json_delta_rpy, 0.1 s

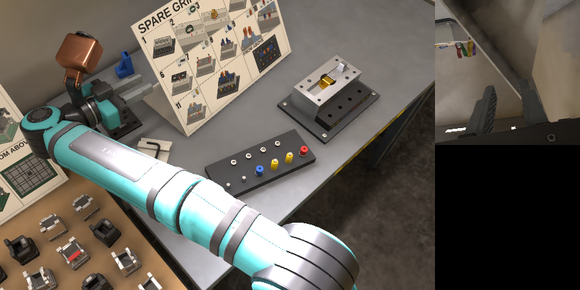R 907 -179 160, -21 -97 -12, 98 -20 -8, 30. Camera 428 200 823, 32 -44 -84, -81 -59 0

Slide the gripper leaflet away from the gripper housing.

{"arm": {"position": {"x": -0.7, "y": -1.4, "z": -0.4}, "rotation": {"roll": 0.7, "pitch": 3.6, "yaw": 0.9}}}
